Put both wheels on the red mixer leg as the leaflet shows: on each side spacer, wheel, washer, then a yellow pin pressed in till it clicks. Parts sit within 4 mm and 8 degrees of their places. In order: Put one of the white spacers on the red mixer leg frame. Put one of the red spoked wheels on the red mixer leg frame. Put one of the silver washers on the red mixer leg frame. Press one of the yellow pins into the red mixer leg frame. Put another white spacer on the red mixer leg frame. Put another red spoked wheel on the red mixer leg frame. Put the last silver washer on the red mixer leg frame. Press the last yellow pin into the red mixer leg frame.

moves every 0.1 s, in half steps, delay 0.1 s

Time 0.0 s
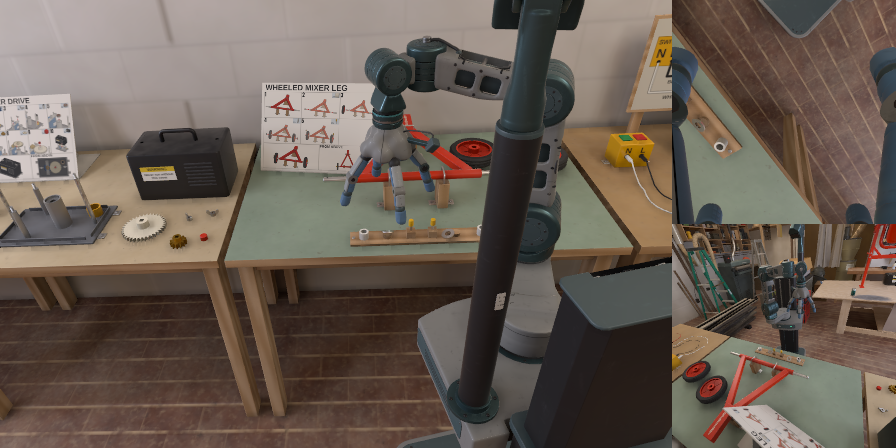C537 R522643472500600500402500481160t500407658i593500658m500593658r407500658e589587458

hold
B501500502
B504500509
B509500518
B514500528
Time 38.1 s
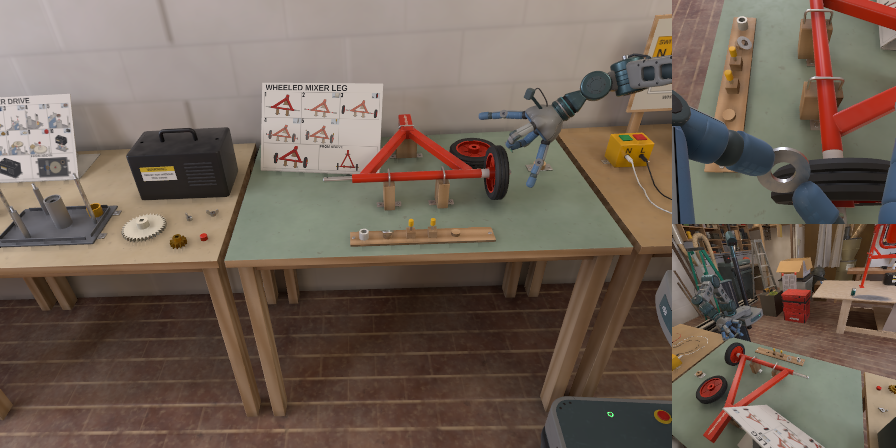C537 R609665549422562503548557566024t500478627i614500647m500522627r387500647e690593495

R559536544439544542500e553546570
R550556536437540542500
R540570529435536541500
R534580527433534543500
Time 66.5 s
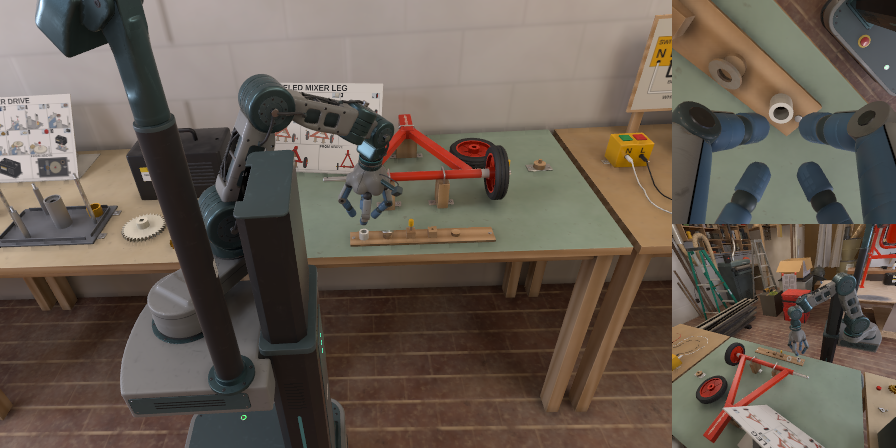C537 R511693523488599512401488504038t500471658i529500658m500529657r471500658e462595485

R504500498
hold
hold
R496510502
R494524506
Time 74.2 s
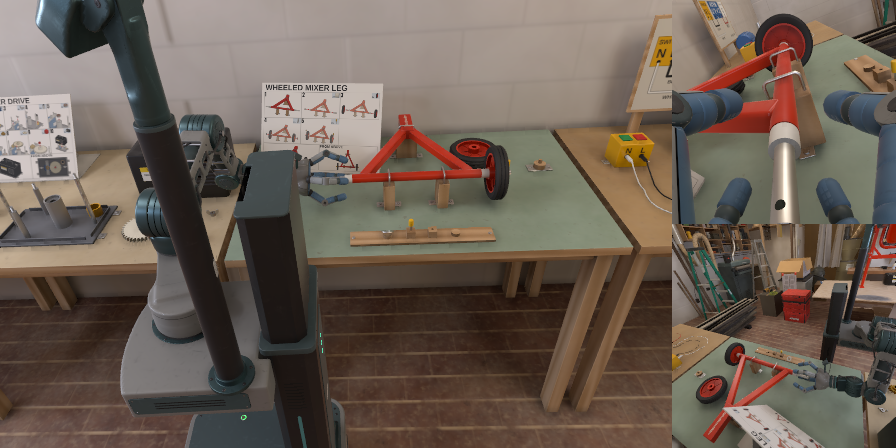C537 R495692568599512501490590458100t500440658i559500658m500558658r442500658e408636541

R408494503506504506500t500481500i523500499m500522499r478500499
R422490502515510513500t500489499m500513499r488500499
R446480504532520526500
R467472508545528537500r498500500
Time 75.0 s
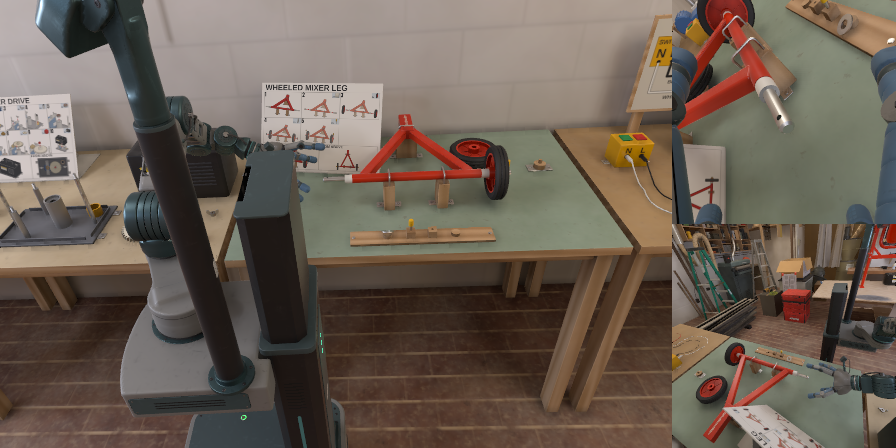C537 R471686570588546490454589503160t500407657i594500657m500594657r407500658e395618531

R520486530543540549500
R528488532540540551500
R530486530536540551500
R528480522532540552500
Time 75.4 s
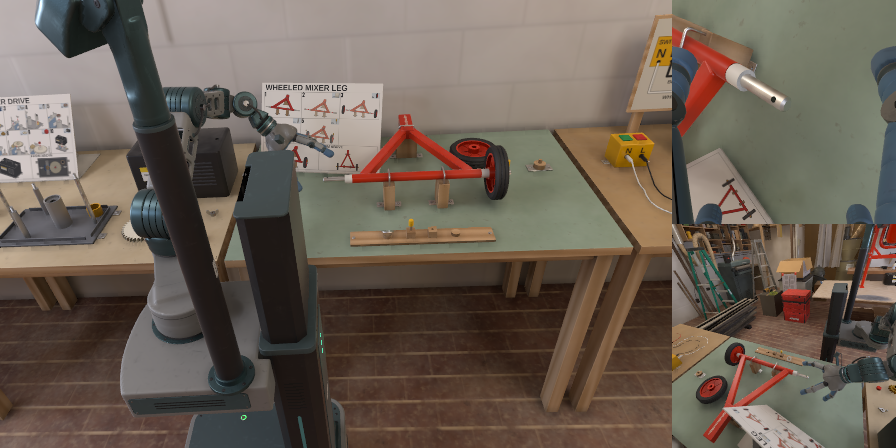C537 R473684576562577488434561544160t500407657i594500657m500594657r407500658e406612528

R525470514528538554500
R526462506524536556500
R522460502520534552500
R518464499515528545500
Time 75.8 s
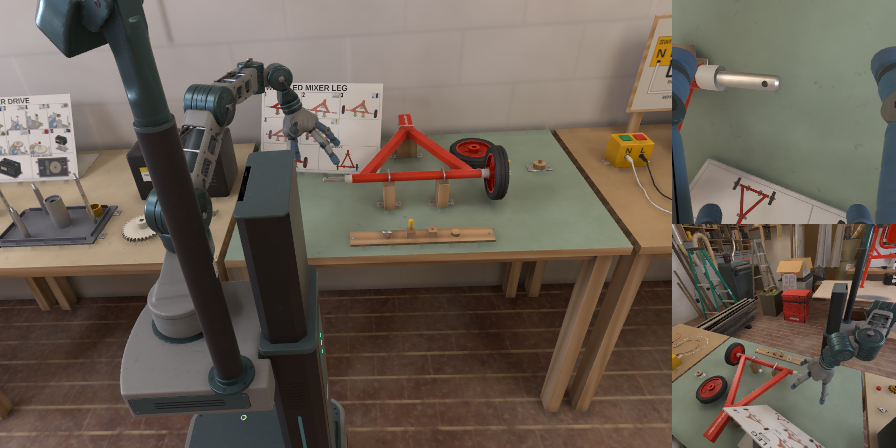C537 R477678579526596493435523572160t500407657i594500657m500594657r407500658e424612528

R510474499510518533500
R508482497507512521500
hold
hold
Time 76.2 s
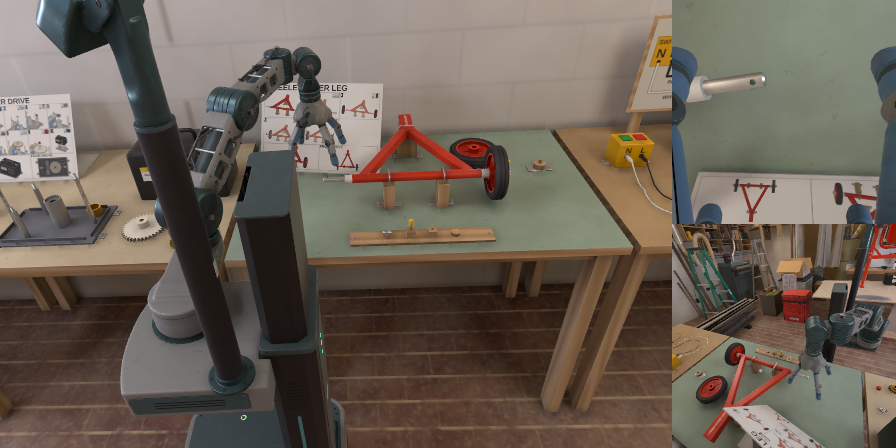C537 R479672579502600499444502583160t500407657i594500657m500594657r407500658e435615527

hold
hold
hold
B497500501
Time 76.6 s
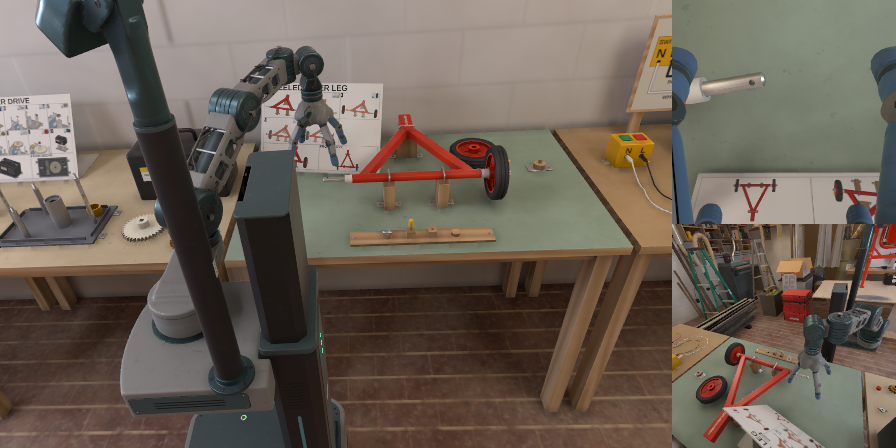C537 R479672579500600500445501583160t500407657i594500657m500594657r407500658e436616527

B490500502
R502500500 B482500504
B475500505
B469500507
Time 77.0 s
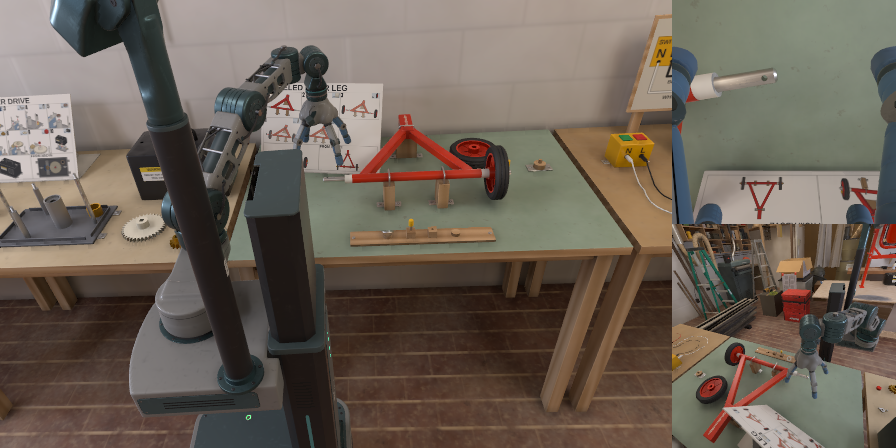C537 R483672580501600500444501583160t500407657i594500657m500594657r407500658e440616527

B463500508
B457500510
B451499511
B446499512
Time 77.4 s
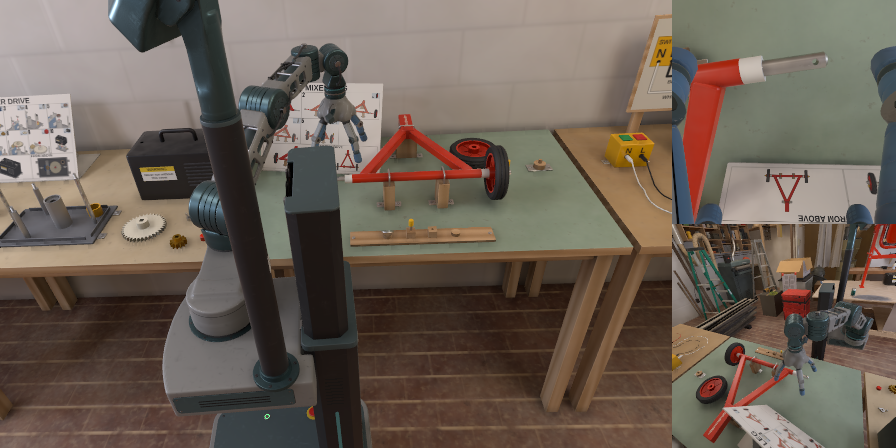C537 R497672581501600500442501581160t500407657i594500657m500594657r407500658e454615528

B441499511
B437499511
B435499513
B433499514
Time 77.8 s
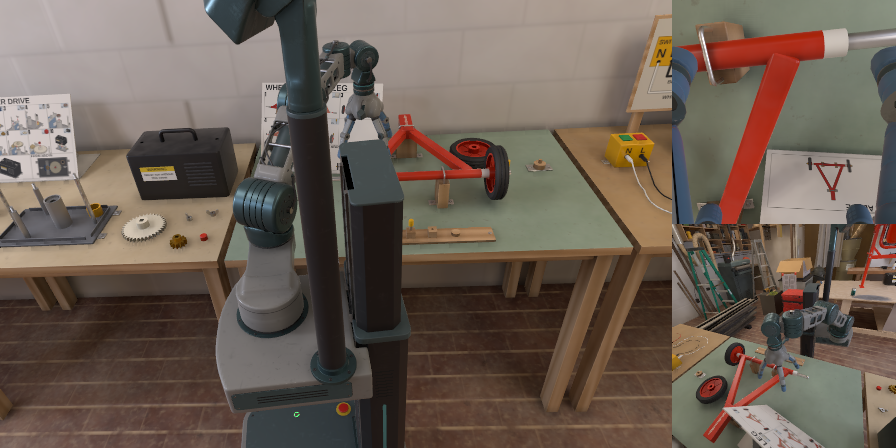C537 R518672585500600500439501579160t500407657i594500657m500594657r407500658e476615530

B431499515
B429499515
B429499514
B430499514
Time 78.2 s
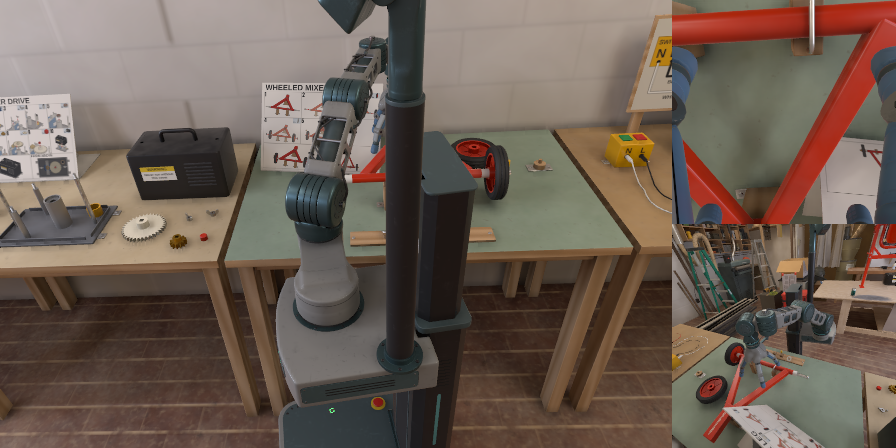C537 R542672590500600500435501576160t500407657i594500657m500594657r407500658e502615533

B432499514
B433499514
B436499513
B440499512
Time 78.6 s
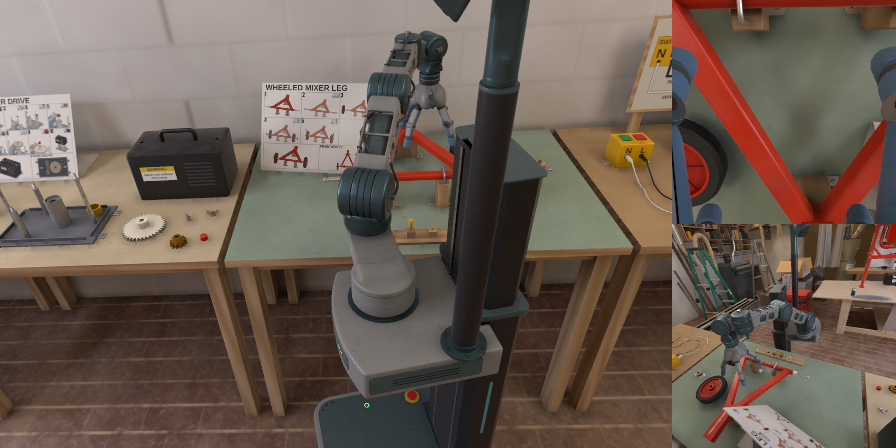C537 R565672597500600500432501573160t500407657i594500657m500594657r407500658e528616538

B444499511
B448500510
B454500509
B460500509
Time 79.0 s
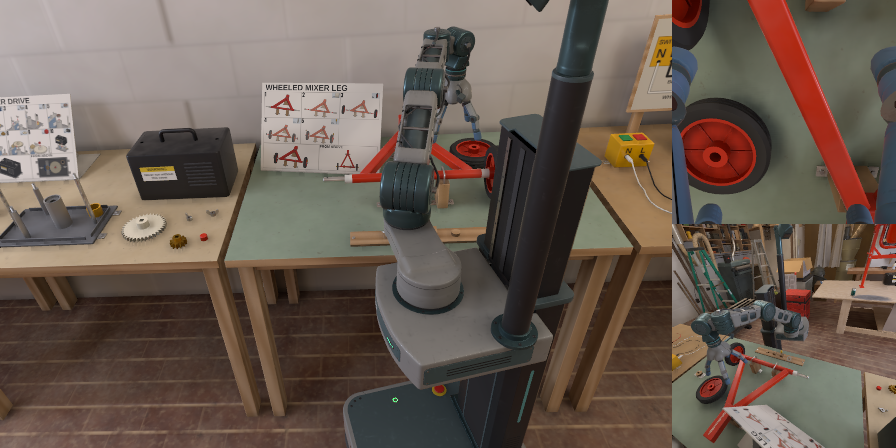C537 R585672602500600500430501571160t500407657i594500657m500594657r407500658e550616543

B466500509
B472500506
B479500504
B487500503
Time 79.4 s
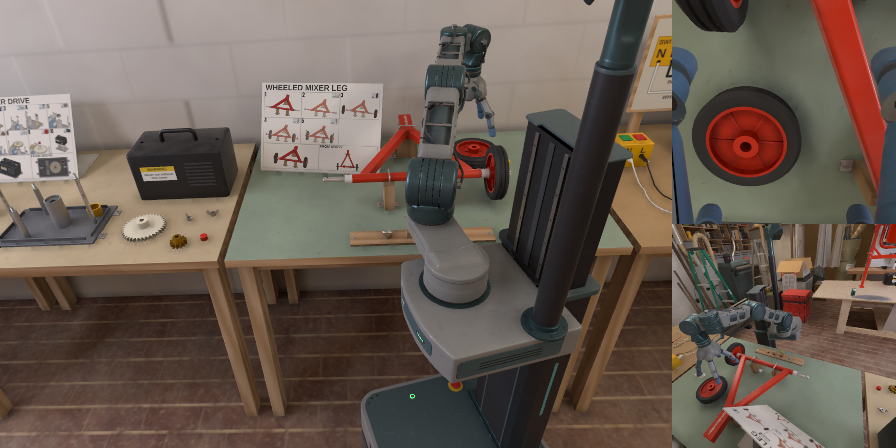C537 R595672606500600500428500569160t500407657i594500657m500594657r407500658e563616546

B494500502
hold
hold
hold
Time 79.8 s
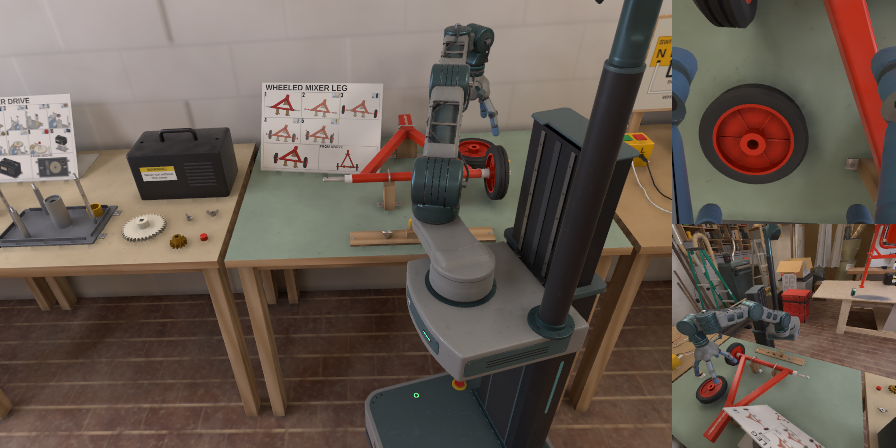C537 R597672607500600500428501569160t500407657i594500657m500594657r407500658e566616547

R504502506502510498500
R507506517506522494500
R514512531511542487500
R517516543513560483500
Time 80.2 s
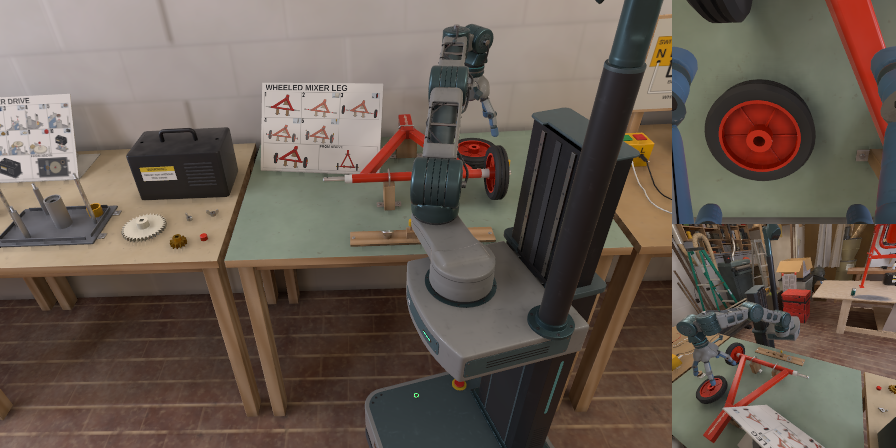C537 R598673609503600503436500577160t500407657i594500657m500594657r407500658e566617547

R517516545517572483500
R511510541519580485500
R490498525518584495500
R483490507520586503500
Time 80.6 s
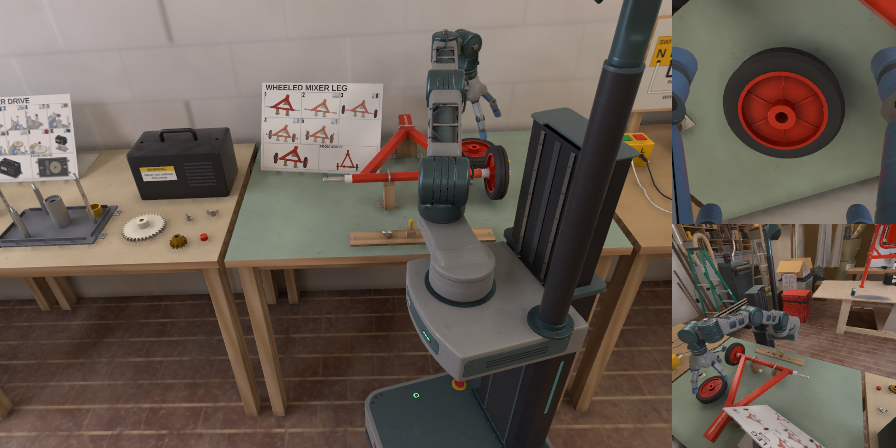C537 R600676618518598508486495599160t500407657i594500657m500594657r407500658e565620551

R492500497516586507500
R507518492507584509500
R531532490501574508500
R537536489499562508500e551494494
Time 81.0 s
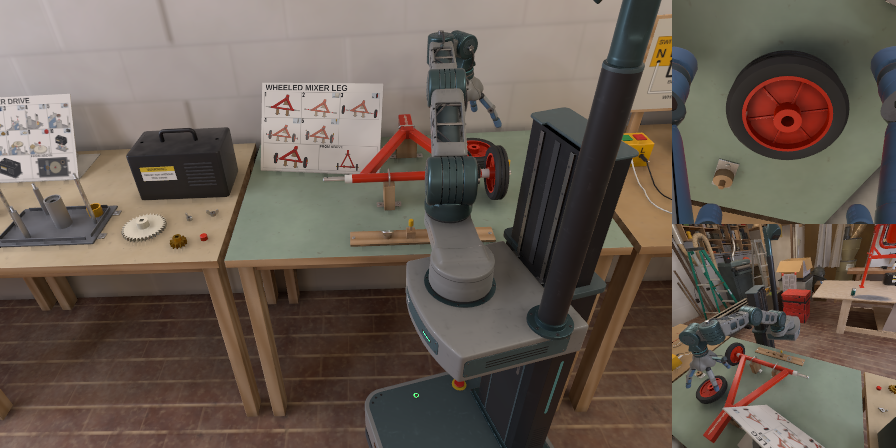C537 R600678617518598505547487587160t500407657i594500657m500594657r407500658e566620552

R525528494500542506500e545488487
R516518497500526506500e529486484
R506508498e515490491
hold
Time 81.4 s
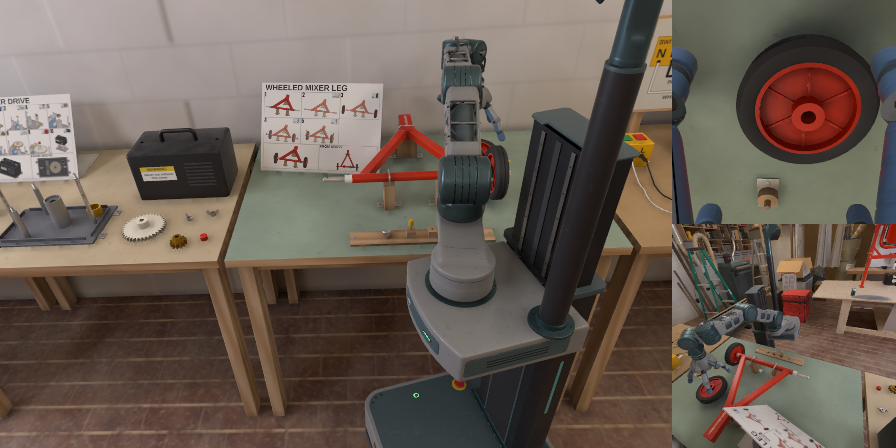C537 R605684615515599500571489570160t500407657i594500657m500594657r407500658e574618550

hold
hold
hold
hold
R504506504500496500500e501512510
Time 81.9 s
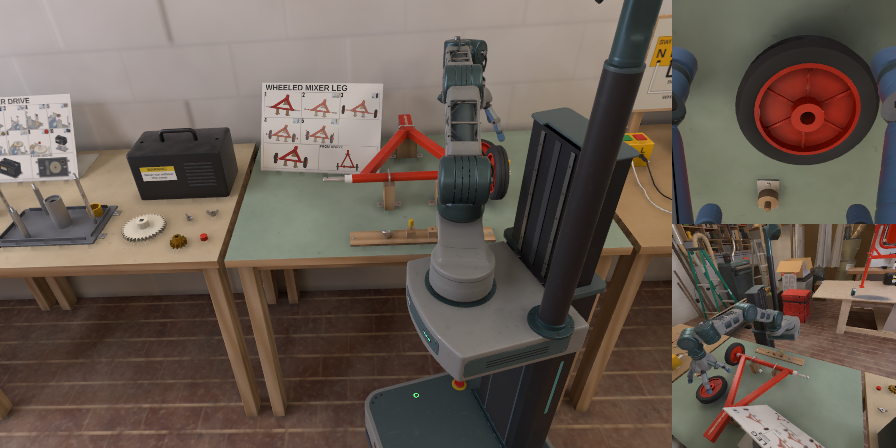C537 R605684615514599500570490570160t500407657i594500657m500594657r407500658e575617550

R507514511500490500500e503524518
R509530521500482498500e509520513
R510542527500476498500e516516507
R508544525500476500500e516514505
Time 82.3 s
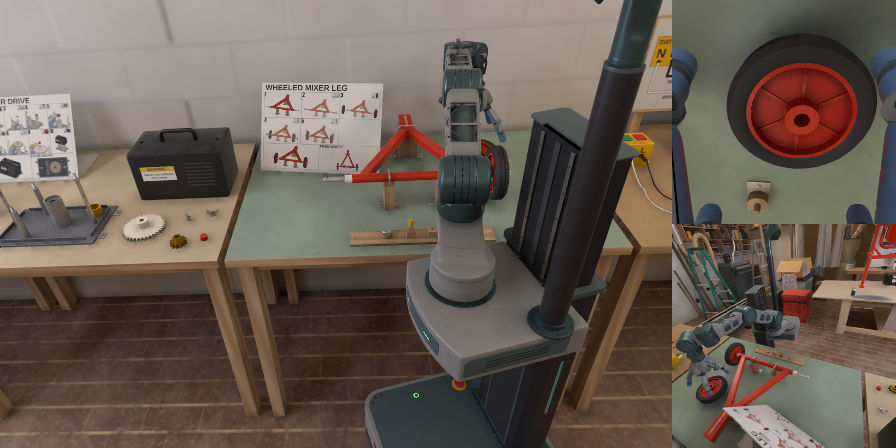C537 R606687618515599501565490575160t500407657i594500657m500594657r407500658e576621551

R505540520500482502500
R503536512502490500500
R502530506
R500528500
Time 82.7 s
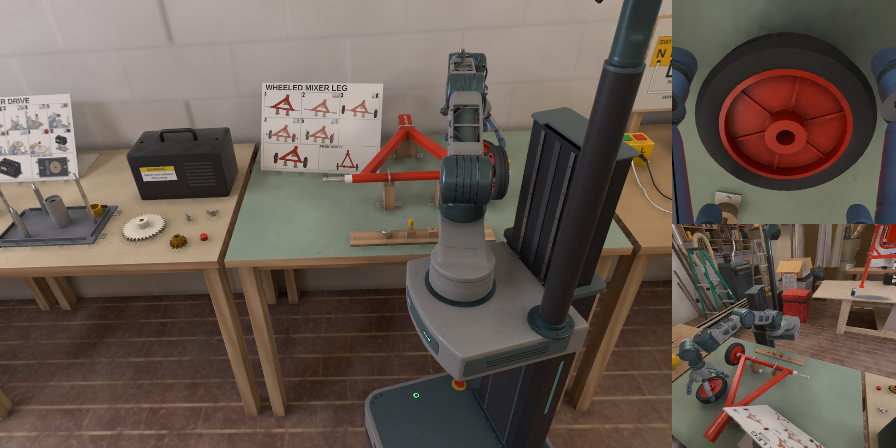C537 R608696622515599502554490583160t500407657i594500657m500594657r407500658e578624553

R500528500
R502528500
R500526500
R498518500
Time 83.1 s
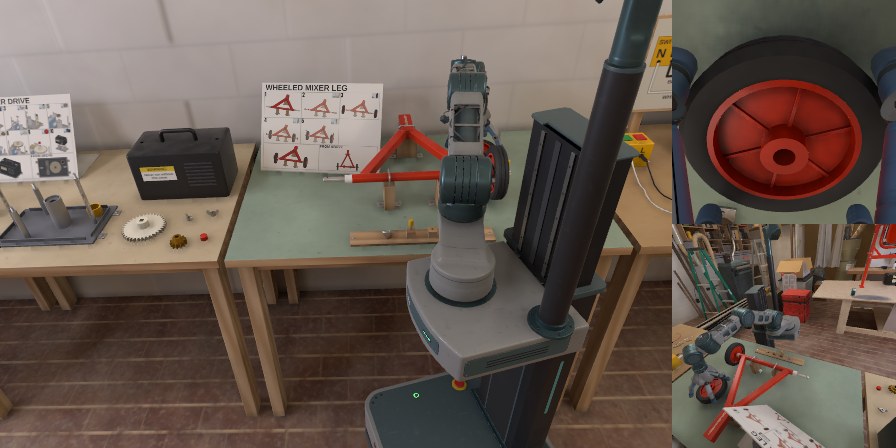C537 R608702622515599503554489583160t500407657i594500657m500594657r407500658e579624553

hold
R502500500
Ri499500500
Rt500501500m500495500r505500500
hold
Rm500495500
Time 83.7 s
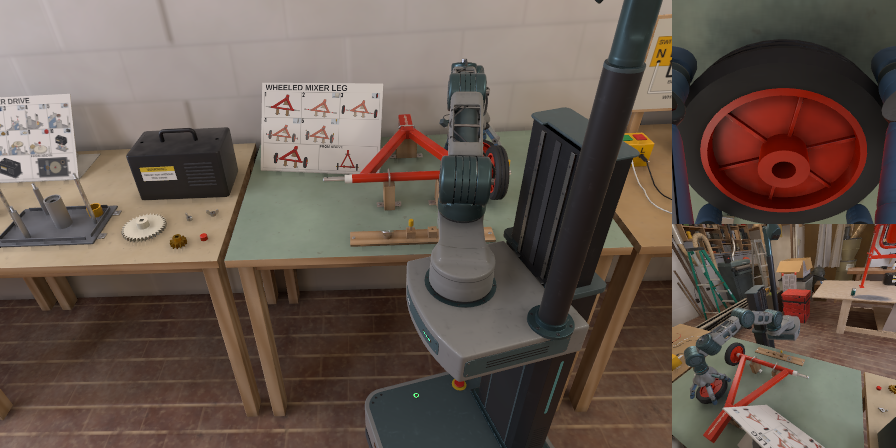C537 R607704622515599503554489583160t500406657i594500657m500593658r408500658e579624553

Rm500495500r504500500
Rm500495500r504500500
Rt500507502i491500503m500493502r507500502
Rt500518505i473500507m500477505r523500505
Rt500528506i456500507m500459505r541500505
R500498500t500530506i453500506m500453503r547500503
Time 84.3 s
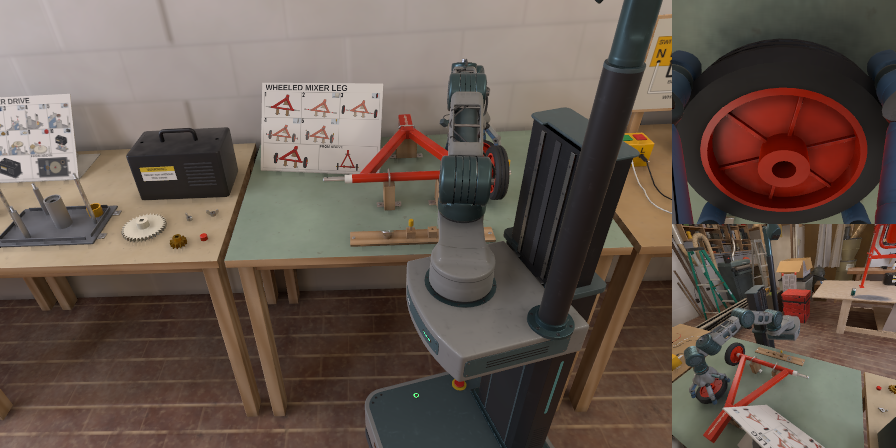C537 R608704622515599503554489583157t500410658i590500658m500586658r414500658e579624553

R500490498
R498480498
R498458496
R495438492500500502500
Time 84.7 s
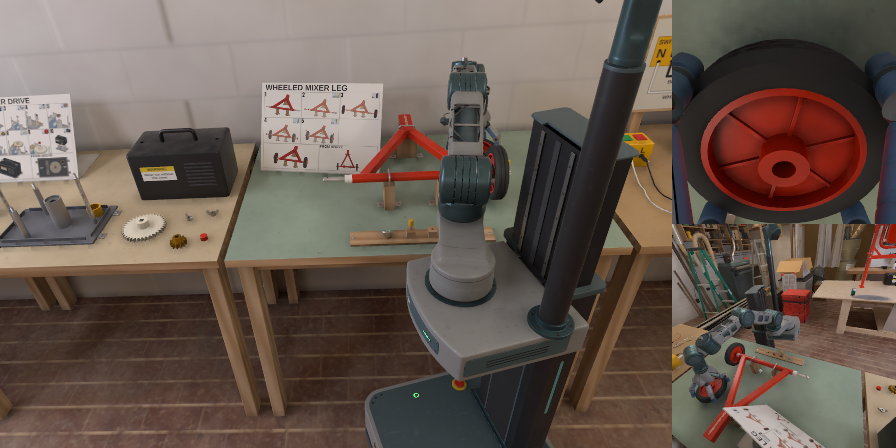C537 R608702622515599503554489583155t500411658i589500658m500586658r414500658e579624552

R487416485498498504500
R478402474497496508500
R465390463497494512500
R459386453495494514500
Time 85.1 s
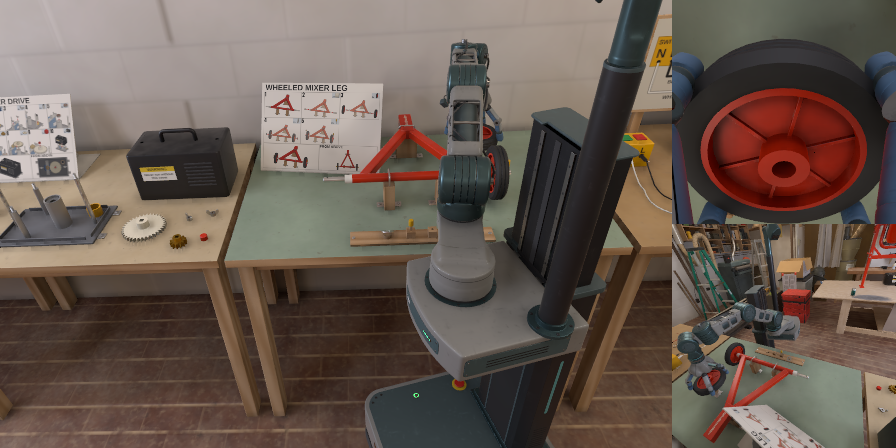C537 R604684618510599502553492584155t500412658i589500658m500586658r414500658e577617549

R457396453495496514500e494466469
R459414459497496512500e501466464
R472438468497498508500e505466460
R486462477498500504500e508474471
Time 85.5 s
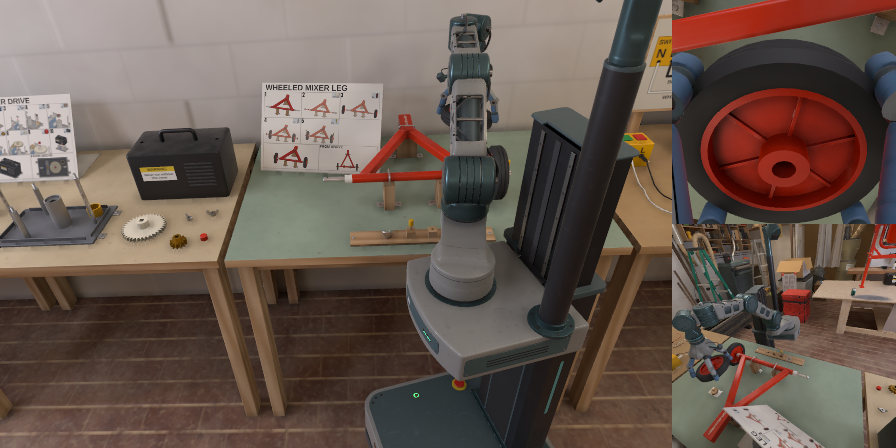C537 R595664610501600501550498586155t500412658i589500658m500586658r414500658e576608542

R495480490498500502500i456501506m499453503r547501503e509488487
hold
hold
Ri456501506m499454503r546501503
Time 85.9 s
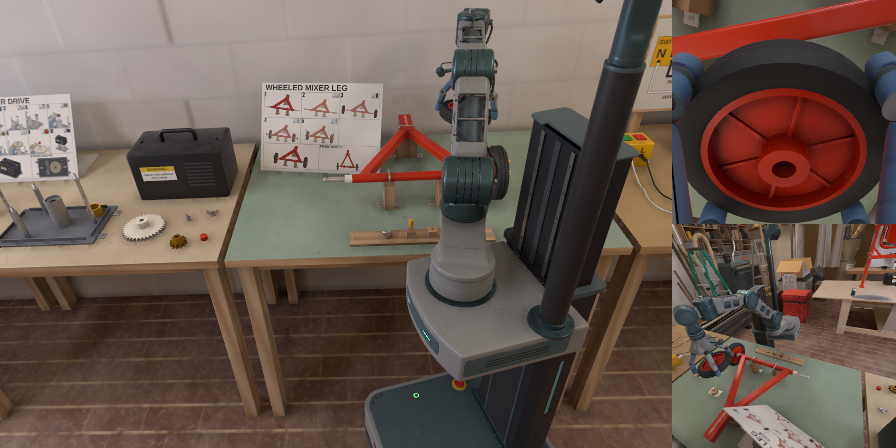C537 R594661608500600500550500586155t500411658i589500658m500585658r414500658e577604538

Ri456501506m499454503r546501503
Ri456501506m499453503r546501503
Ri456502506m499453503r547501503 B501500500
Ri456502506m498453503r547502503 B506500499
Ri456502506m498453503r546502503 B514500497
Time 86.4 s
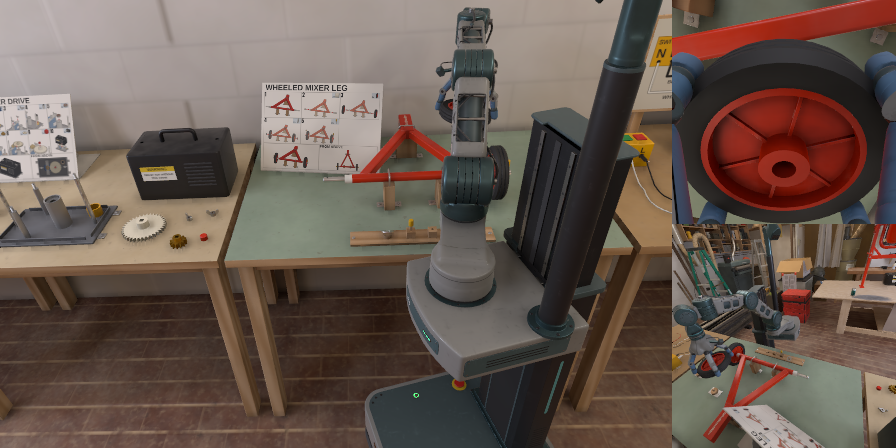C537 R594661608500600500550500586155t500411658i589500658m500585658r414500658e577605538

Ri456502506m498453503r546502503 B521500495
Ri456502506m498453503r547502503 B528500494
Ri456502506m498453503r547502503 B535500492
Ri456502506m498453503r547502503 B541500490
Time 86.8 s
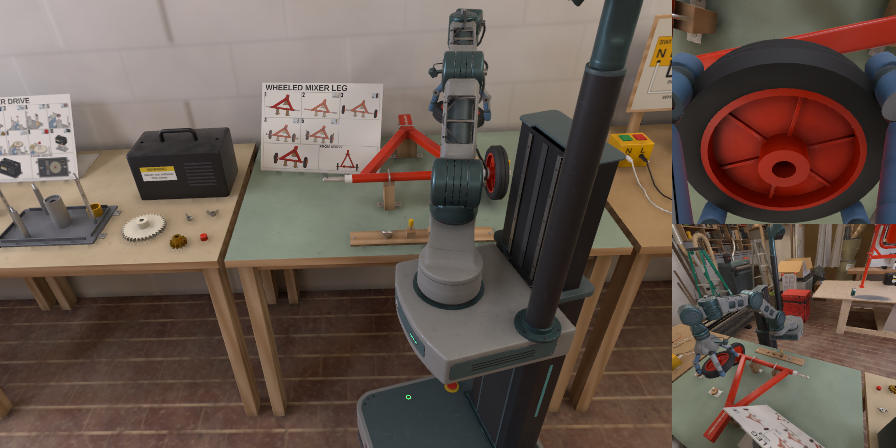C537 R588661606500600500551500586155t500411658i589500658m500585658r414500658e570605536

R496496498i456502506m498453503r546502503 B546499489
Ri456502506m498453503r546502503 B551499488
Ri456502506m498453503r547502503 B556499489
Ri456502506m498453503r547502503 B561499489
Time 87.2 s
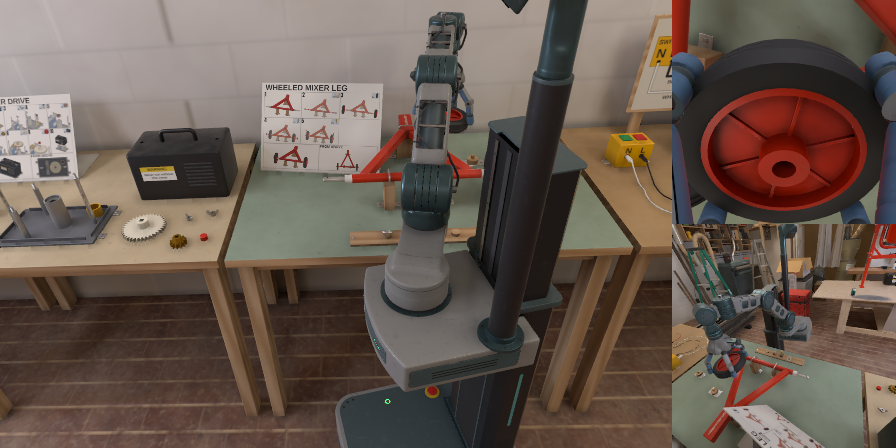C537 R573661600500600500554500584155t500412658i589500658m500586659r414500658e553605532

Ri456503506m498453503r547502503 B565499487
Ri456503506m498453503r546503503 B567499487
Ri457503506m497453503r546503503 B568499486
Ri457503506m497453503r547503503 B570499486
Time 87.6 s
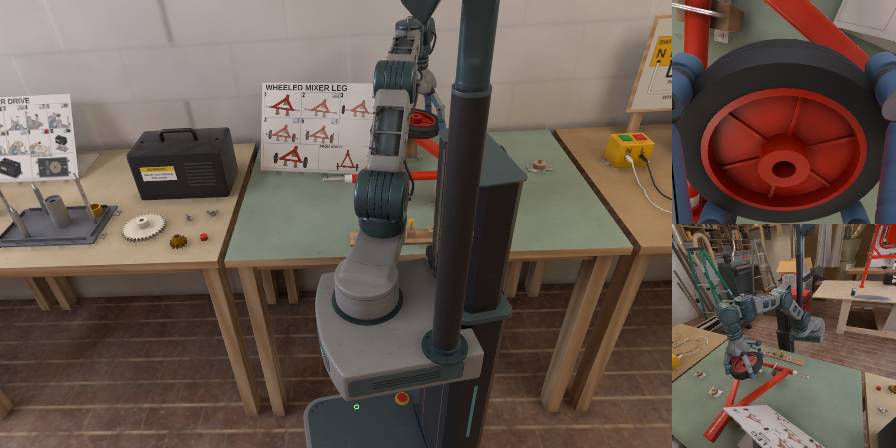C537 R551661594500600500558500582155t500411658i589500658m500585659r414500658e528605527

Ri457503506m497453503r547503503 B571499485
Ri457503506m497453503r547503503 B570499485
Ri457503506m497453503r547503503 B569499486
Ri457503506m497453503r547503503 B567499486
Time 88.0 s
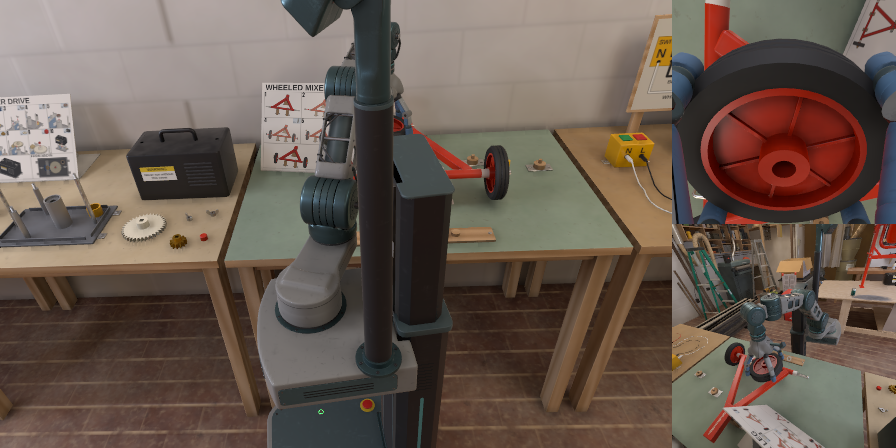C537 R526661589500600500561500579155t500411658i589500658m500585659r414500658e501605522

Ri457503506m497453503r547503503 B565499487
Ri457503506m497453503r547503503 B562499487
Ri457503506m497453503r547503503 B558499488
Ri457503506m497453503r547503503 B554499489
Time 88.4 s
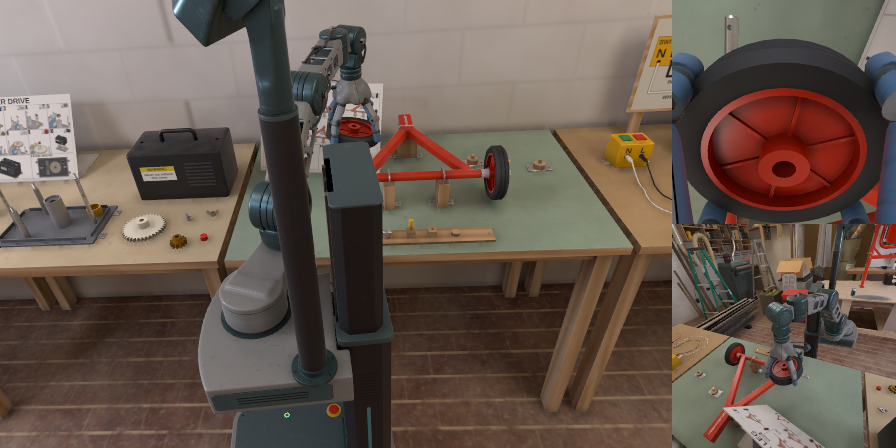C537 R504661584500600500565500576155t500411658i589500658m500585659r414500658e475605519

Rt499528506i457503506m497453503r547503503 B549500491
Rt499528506i457503506m497453503r547503503 B543500492
Rt499528506i457503506m497453503r547503503 B536500492
Ri457503506m497453503r547503503 B530500492
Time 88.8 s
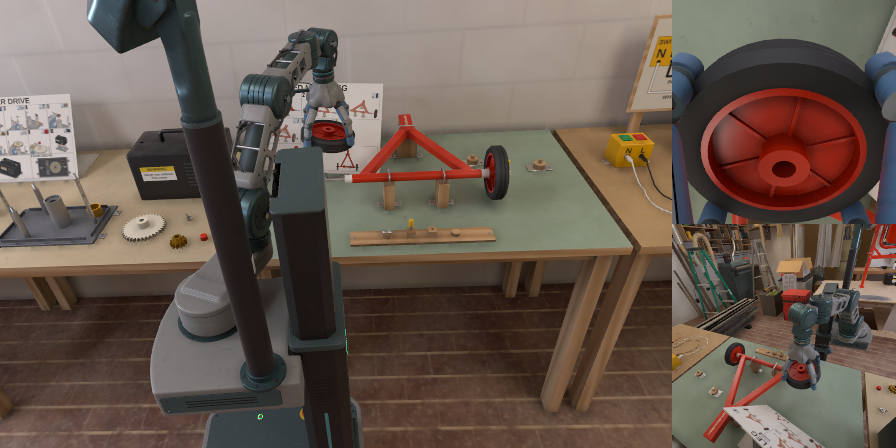C537 R486661582500600500567500574155t500411658i589500658m500586659r414500658e455605517

Ri457504506m497453503r547503503 B524500495
Ri457504506m497453503r547503503 B517500496
Rt499527505i458504505m497453502r547504502 B509500498
Rt499527505i458504505m497453502r547504502
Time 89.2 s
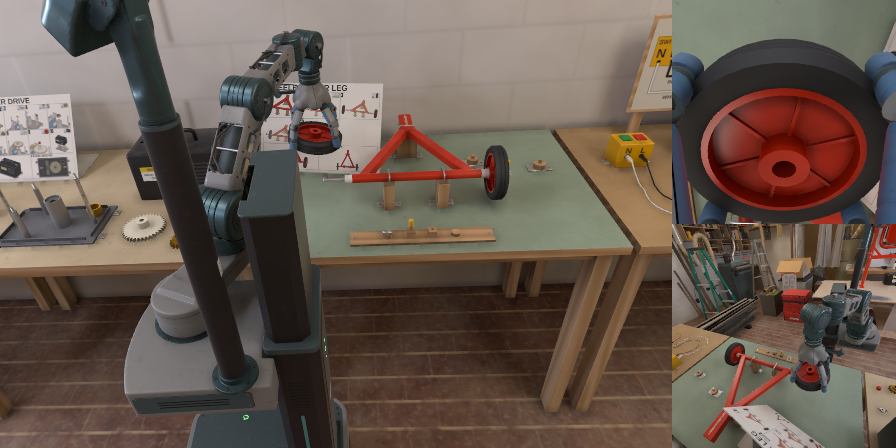C537 R477661581500600500568500573155t500411658i589500658m500586659r414500659e446605517

Rt499527506i458504506m497453503r547504503
Rt499527506i458504506m496454503r547504503
Rt499527506i458504506m496454503r547504503
Rt499527505i458504506m496453502r547504503
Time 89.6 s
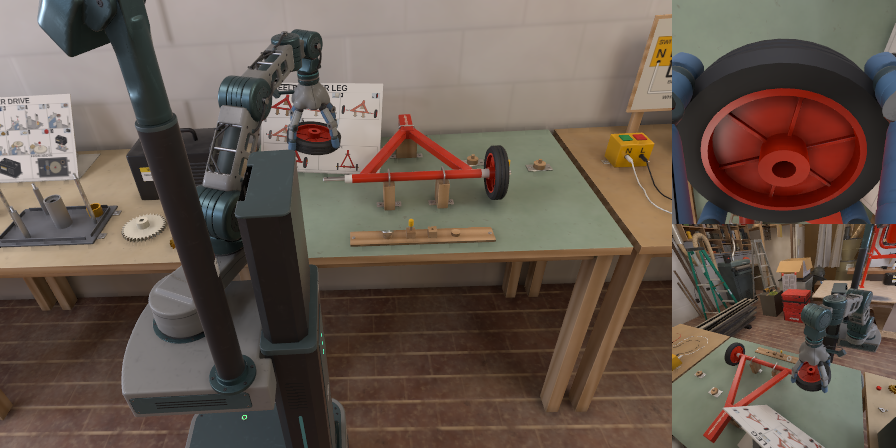C537 R477661581500600500568500573155t500411658i589500658m500586659r414500659e445605517

Rt499527505i458504506m496452502r547504503
Rt499527505i459504506m496453502r547504503
Rt499527506i458504506m496454503r547504503
Rt499527506i459504506m496454503r547504503
Rt499527506i459504506m496453503r547504503
Rt499527506i459504506m496452502r547504503
R499504492502496494500t499527505i459504506m496453502r547504502
R497516480503492488500t499527505i459504506m496453502r547504502
R497522464500476478500t499527506i459504506m496453503r547504503
